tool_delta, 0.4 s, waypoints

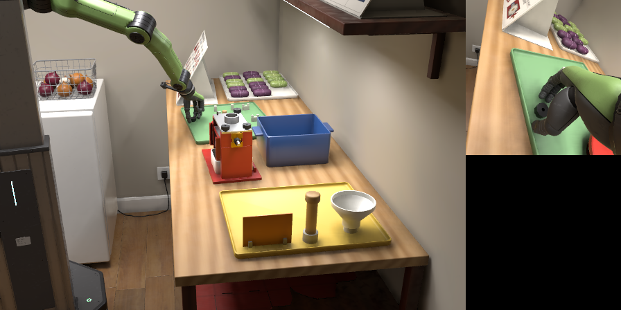R -171 740 2057, 0 100 0, 46 0 89, 44, tips 14 18 124, 24 76 125, 7 77 125, -10 40 66. Base. Camera 763, 0 40 91, 100 1 0

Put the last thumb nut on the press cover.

R501500500500500500492t501504500i500496500m500495500r500500500 B500500500
